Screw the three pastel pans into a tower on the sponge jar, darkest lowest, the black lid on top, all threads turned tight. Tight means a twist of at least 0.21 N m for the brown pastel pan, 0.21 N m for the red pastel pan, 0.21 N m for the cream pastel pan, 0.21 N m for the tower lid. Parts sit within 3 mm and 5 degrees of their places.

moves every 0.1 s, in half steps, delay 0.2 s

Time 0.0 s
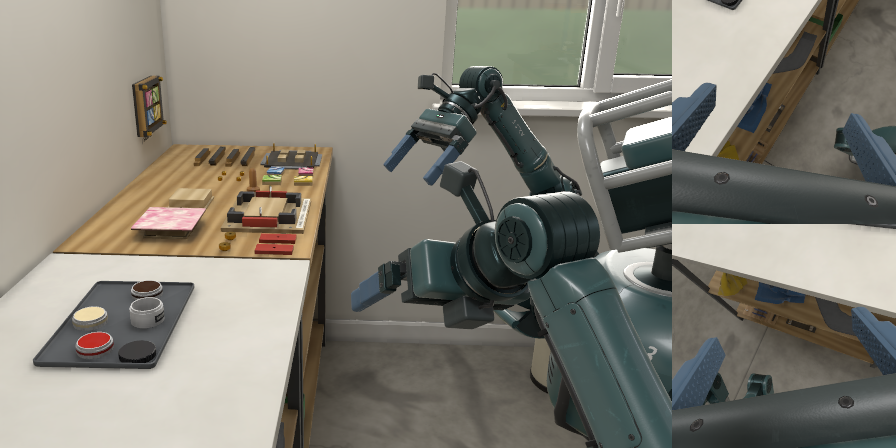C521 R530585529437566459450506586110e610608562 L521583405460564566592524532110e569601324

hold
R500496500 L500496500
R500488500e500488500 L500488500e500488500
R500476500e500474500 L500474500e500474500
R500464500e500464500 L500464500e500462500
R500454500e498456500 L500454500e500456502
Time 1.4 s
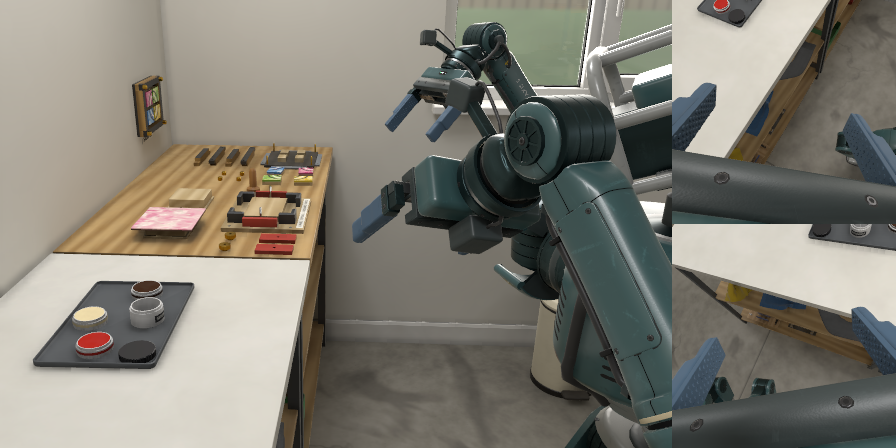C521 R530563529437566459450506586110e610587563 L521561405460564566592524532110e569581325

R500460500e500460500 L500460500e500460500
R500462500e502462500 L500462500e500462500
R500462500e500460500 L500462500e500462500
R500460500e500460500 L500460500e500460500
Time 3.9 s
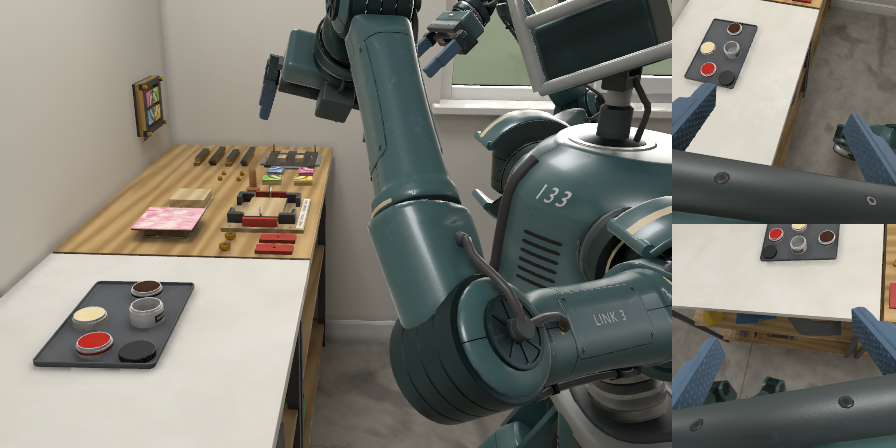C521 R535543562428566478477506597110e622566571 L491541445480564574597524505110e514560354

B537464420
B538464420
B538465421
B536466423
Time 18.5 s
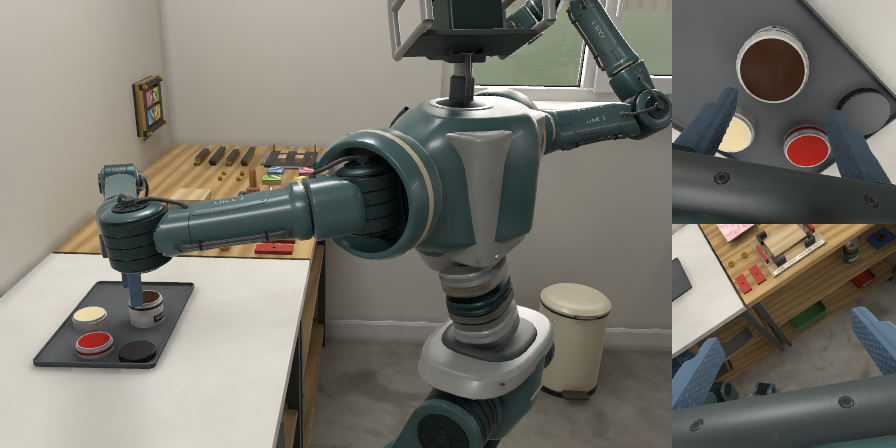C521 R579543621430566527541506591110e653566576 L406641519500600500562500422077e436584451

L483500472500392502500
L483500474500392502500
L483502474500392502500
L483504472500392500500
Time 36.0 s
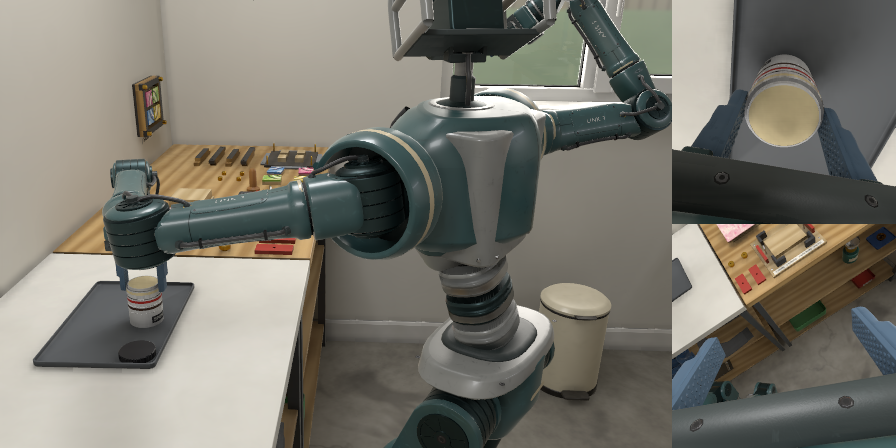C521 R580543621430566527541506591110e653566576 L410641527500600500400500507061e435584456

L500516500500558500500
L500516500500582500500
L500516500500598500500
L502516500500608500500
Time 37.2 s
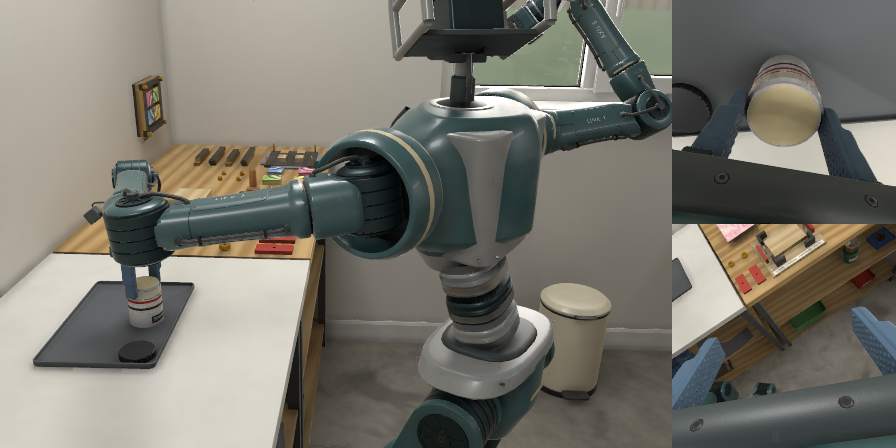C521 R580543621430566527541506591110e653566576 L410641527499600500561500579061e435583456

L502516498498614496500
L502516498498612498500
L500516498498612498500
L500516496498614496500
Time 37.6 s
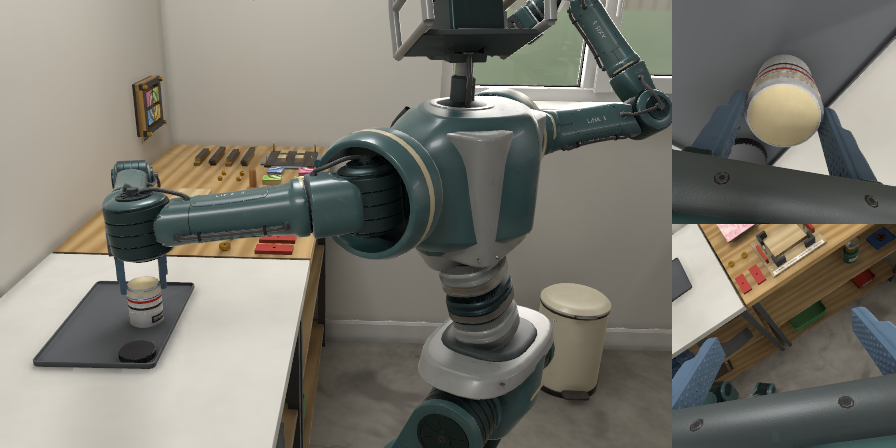C521 R580543621430566527541506591110e653566576 L410641527499600501598501518061e435582456

L500516496498614498500
L500516498498614498500
L500516498496614498500
L500516498496612500500
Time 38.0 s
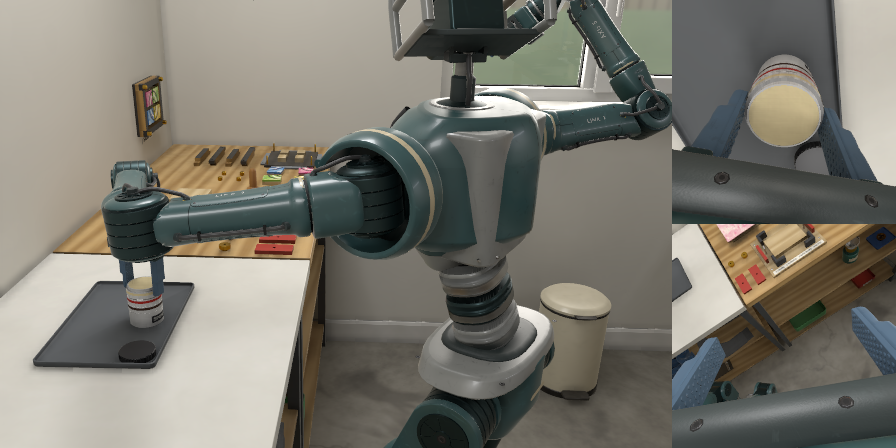C521 R580543621430566527541506591110e653566576 L410641527500600501572501431061e435581456

L500516496498614500500
L500516496496614498500
L500516498496614498500
L500516498496614500500
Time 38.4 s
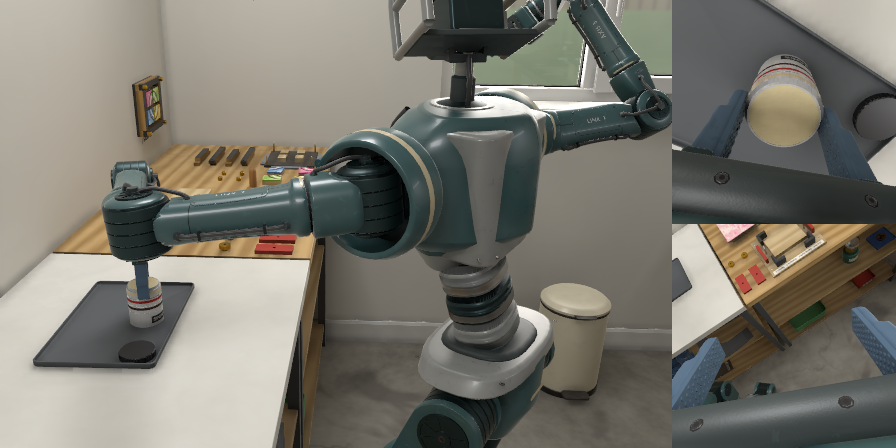C521 R580543621430566527541506591110e653566576 L410641527500600501507501400061e435581456

L500514498498614500500
L500512498498610500500e500496500
L500510498496590500500e500494502
L500508498496566500500e500494502
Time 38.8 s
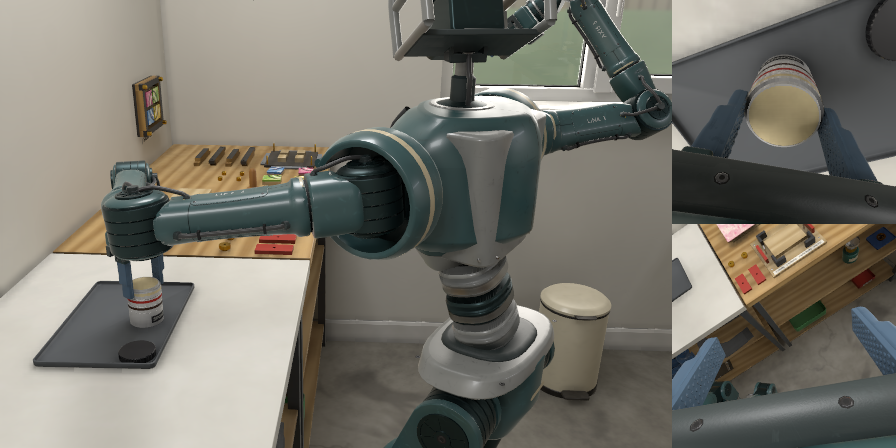C521 R580543621430566527541506591110e653566576 L410641527500600501425501433061e435580456

L500506498498536500500
hold
hold
L500500500500500500500
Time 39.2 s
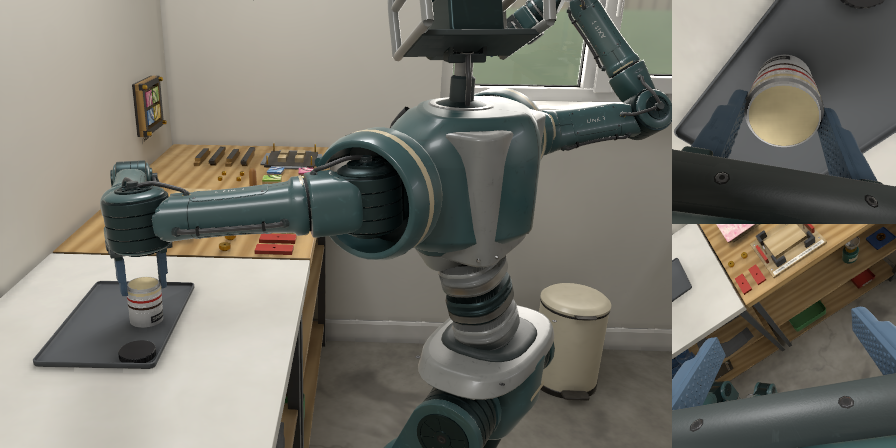C521 R580543621430566527541506591110e653566576 L410641527500600501413500452061e435579456

hold
hold
hold
L500500500500500500516
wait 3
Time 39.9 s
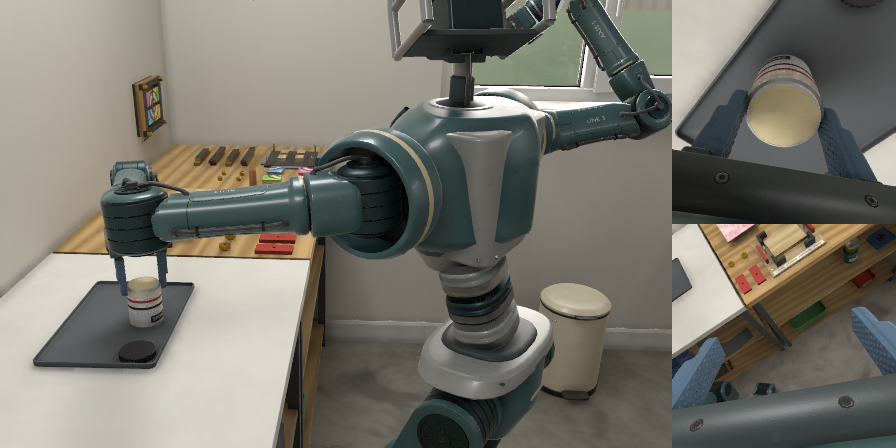C521 R579543621430566527541506591110e653566576 L410641527500600501413501452075e435579456

L500500500500498500500
L500494498498482500500
L500486498498458500500
L500474498498430500500
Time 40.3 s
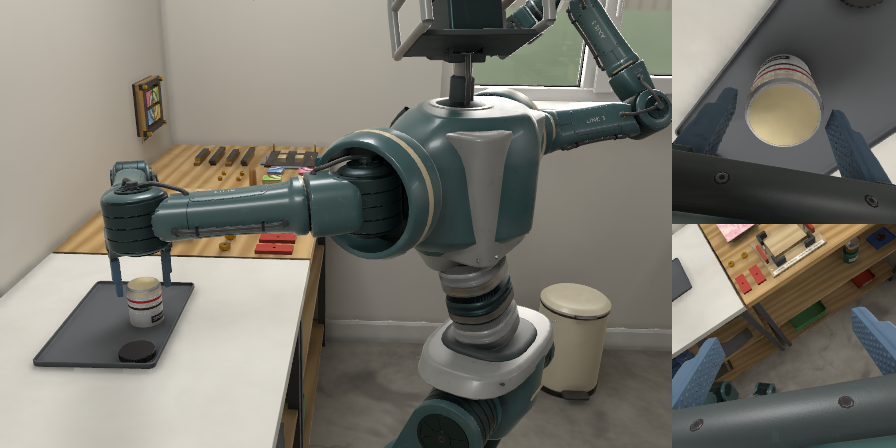C521 R579543621430566527541506591110e653566576 L410641527500600501415500447077e435579456

L500468498500404500500
L501474490500392502500
L502484478500390502500
L503490470500388500500
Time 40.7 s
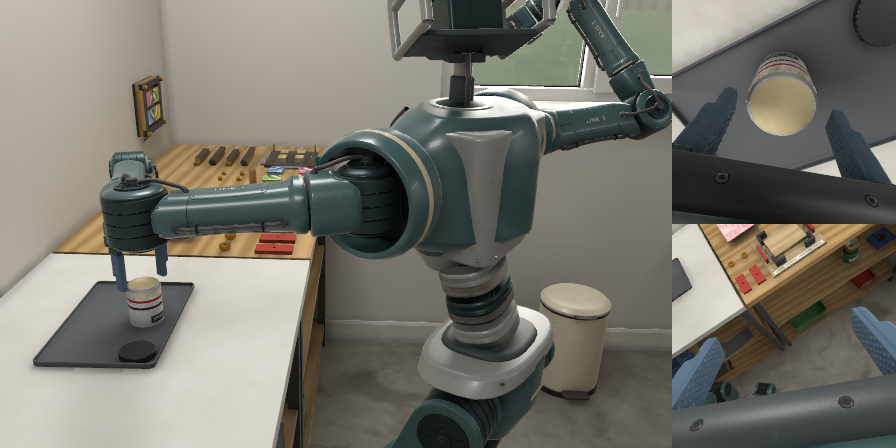C521 R579543622430566527541506591110e653566576 L410636526500600500456500410077e435578455

L504498466500388500500
L506502466500388500500e506496466
L506502464500388502500e506492466
L504502464500388502500
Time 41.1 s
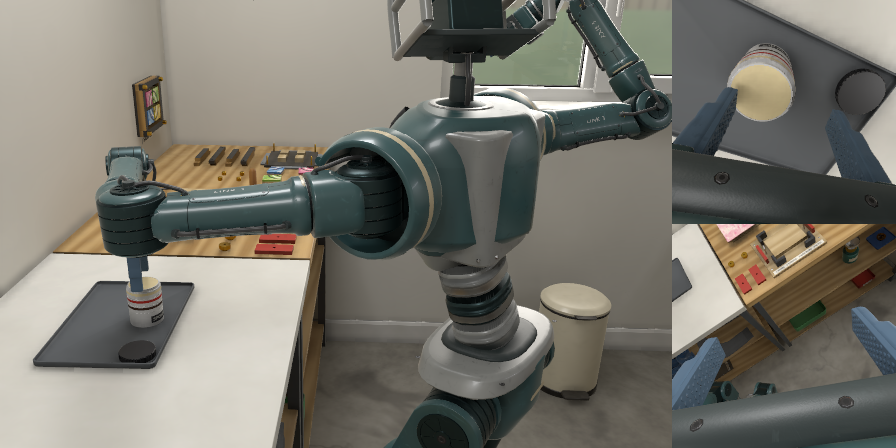C521 R579543621430566527541506591110e653566576 L411634519500600500547500412077e436577448

L504502466500388500500
L506502466500388500500
L506502466500388500500
L504502464500388502500
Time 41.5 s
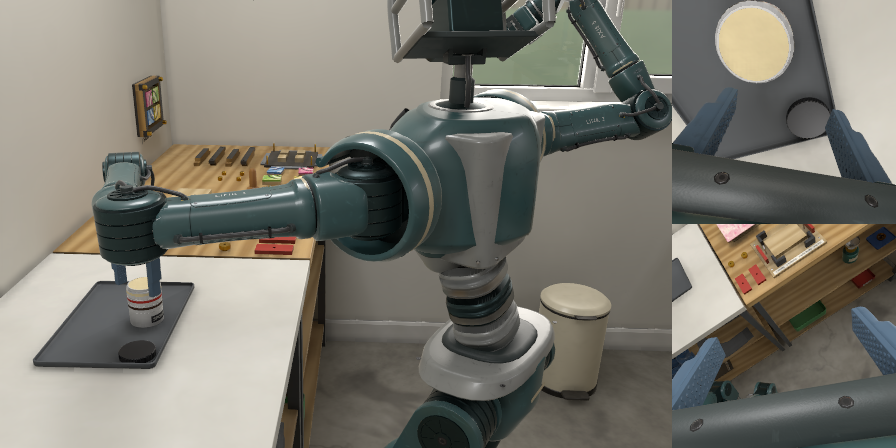C521 R579543621430566527541506591110e653567576 L412634512500600500594500465077e437577441

L504506466500390502500
L503514468500388500500e511500471
L505520472500388500500e511500473
L505524474500388500500e508502481
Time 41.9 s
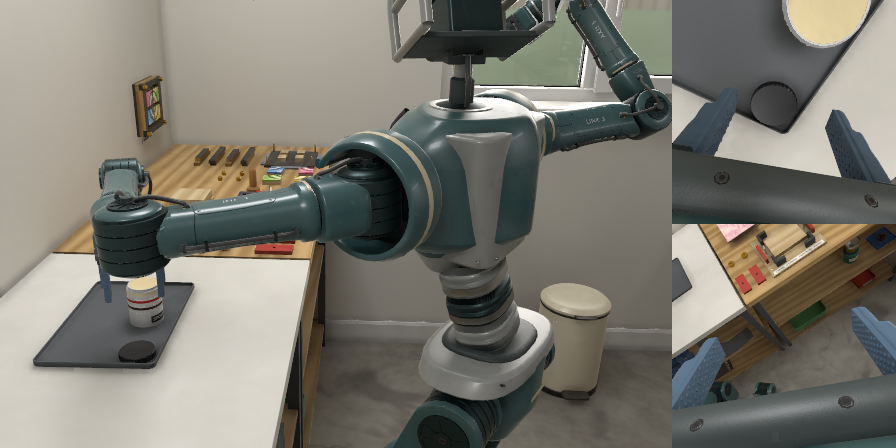C521 R579543621430566527541506591110e653566576 L413635505500600500588500547077e440578434

L504528478500390502500
L502528484500388502500
L501530486500388500500
L501530488500388500500
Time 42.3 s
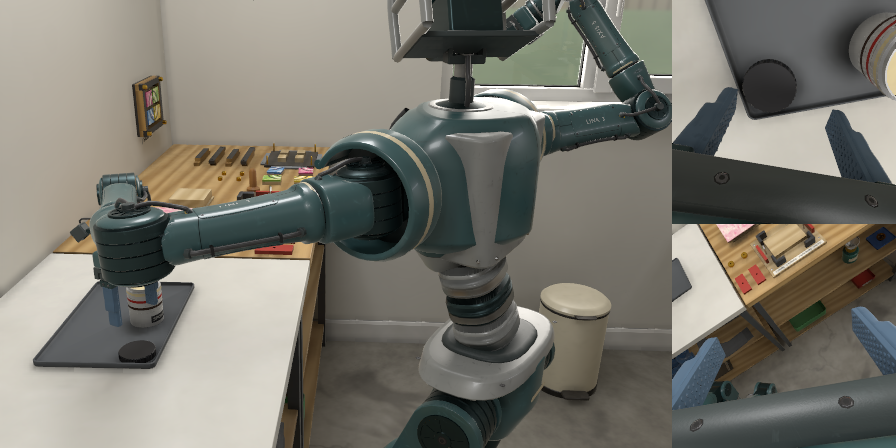C521 R579543621430566527541506591110e653567576 L414641500500600500524500597077e442579430

L501528490500390502500
L501522492500408502500
L501516494500432500500
L500508496500460500500
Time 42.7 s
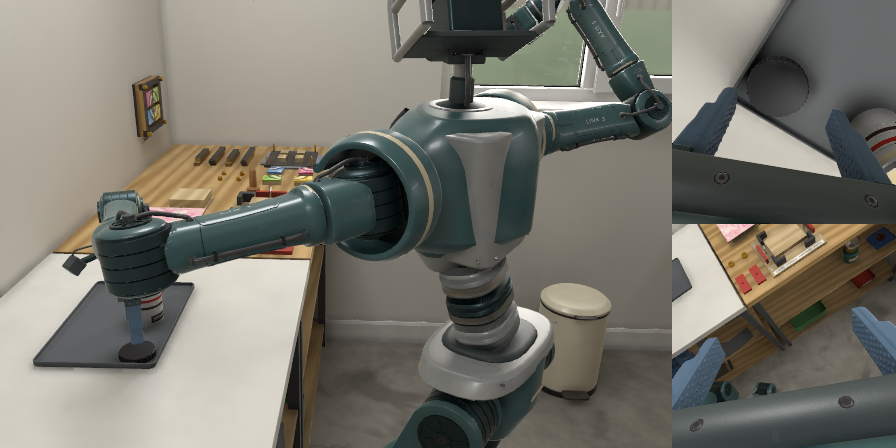C521 R579543621430566527541506591110e653567576 L414647497500600500446500584077e443582429

hold
L500500500500498500500
hold
hold
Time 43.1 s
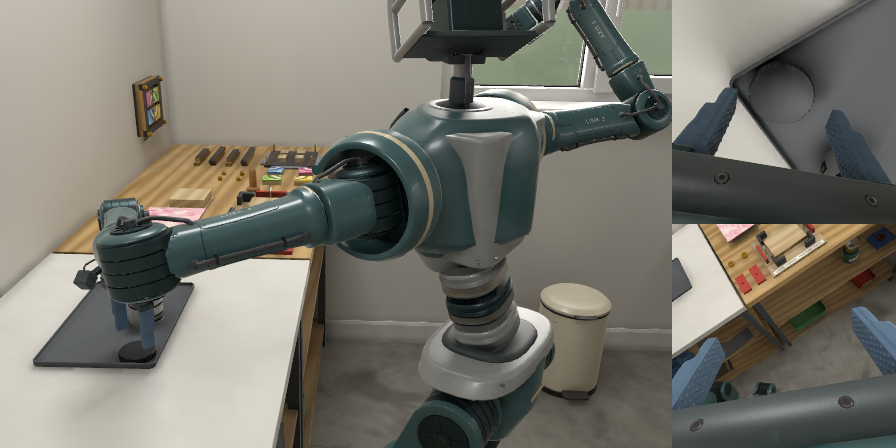C521 R579543621430566527541506591110e653567576 L414649496500600500427500568077e443582428

L502508498
L502518496
L502524496e500500502
L500526498
L500520500
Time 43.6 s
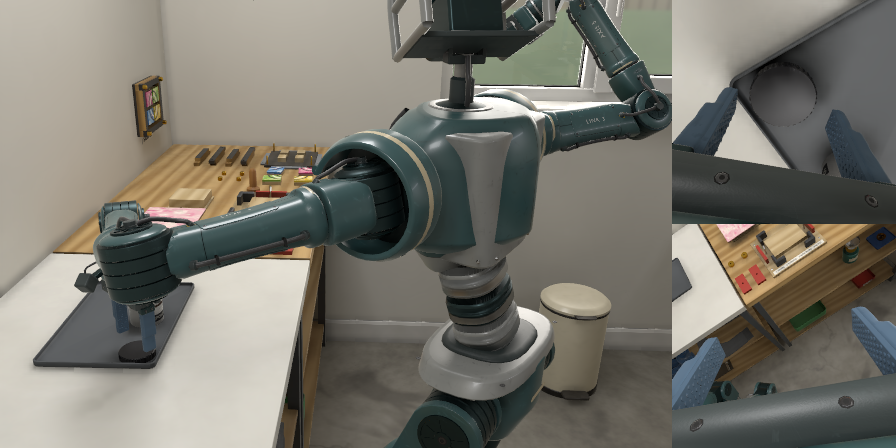C521 R579543621430566527541506591110e653566576 L415651496500600500427500568077e443582428

L500514500
L495506506
L491502509
L489500511
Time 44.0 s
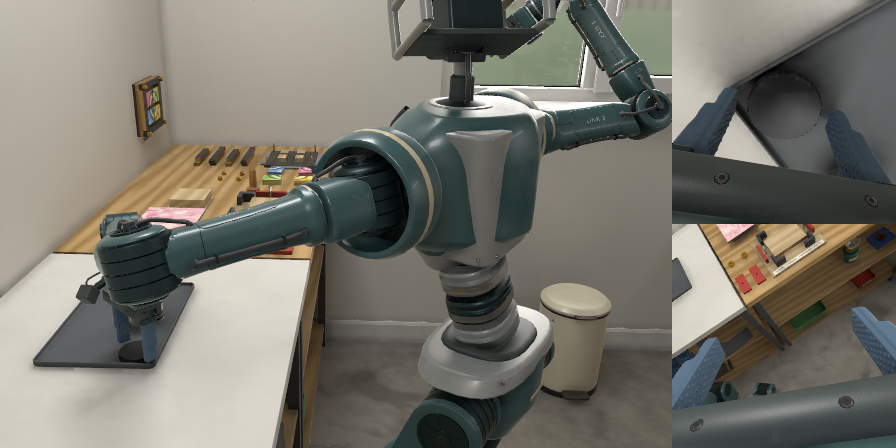C521 R579543621430566527541506591110e653566576 L414655496500600500427500568077e443583429

L487500511
L491504509
L498508504
L500508500
